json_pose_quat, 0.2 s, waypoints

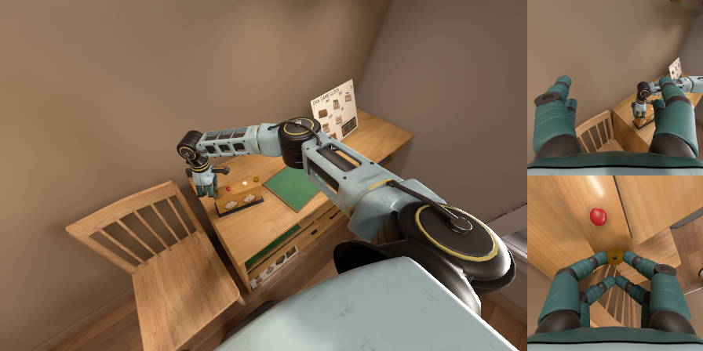R 563 -92 130, 0 0 -100, -86 51 0, 18, tips 18 -17 131, 19 17 131, -19 7 127, -19 -7 127. L 436 198 561, 79 -60 -14, -61 -79 -1, 112, tips 19 66 131, 19 -66 131, -19 -66 131, -19 66 131. Base. Head -33 48. Camera 120 -42 672, 55 -37 -75, -55 -83 0
{"right": {"position": [0.563, -0.092, 0.130], "rotation": [0.000, -0.495, 0.869, 0.002], "gripper": 0.018, "thumb": [0.018, -0.017, 0.131], "index": [0.019, 0.017, 0.131], "middle": [-0.019, 0.007, 0.127], "ring": [-0.019, -0.007, 0.127]}, "left": {"position": [0.436, 0.198, 0.561], "rotation": [0.209, 0.715, -0.245, 0.621], "gripper": 0.112, "thumb": [0.019, 0.066, 0.131], "index": [0.019, -0.066, 0.131], "middle": [-0.019, -0.066, 0.131], "ring": [-0.019, 0.066, 0.131]}, "base": [0.000, 0.000, 0.000], "head": [-0.584, 0.845]}

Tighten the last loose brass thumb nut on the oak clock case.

{"right": {"position": [0.573, -0.108, 0.130], "rotation": [0.003, -0.017, 1.000, 0.001], "gripper": 0.004, "thumb": [0.018, -0.008, 0.128], "index": [0.019, 0.002, 0.126], "middle": [-0.019, 0.005, 0.126], "ring": [-0.019, -0.005, 0.126]}, "left": {"position": [0.435, 0.197, 0.561], "rotation": [0.208, 0.714, -0.245, 0.621]}, "head": [-0.580, 0.841]}
